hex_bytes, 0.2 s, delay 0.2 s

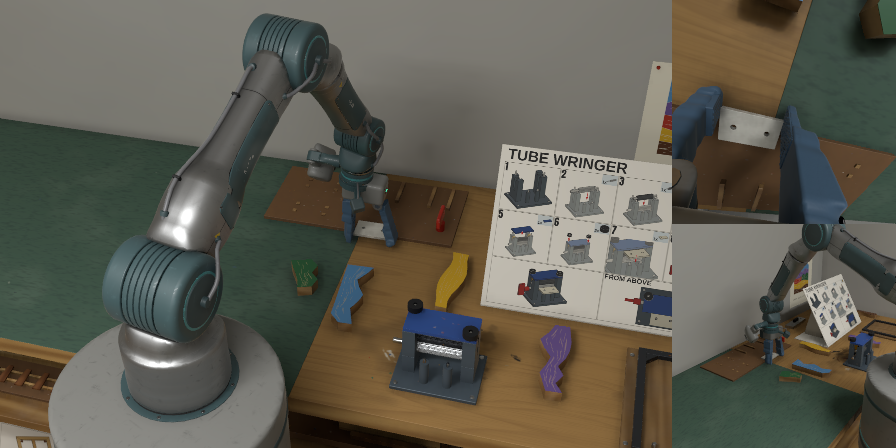R -5 1224 1530, -7 100 2, -96 -7 27, 71. Base. Camera 1238, -2 62 79, 100 3 0

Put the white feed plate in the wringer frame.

80880471D800800800543800800800
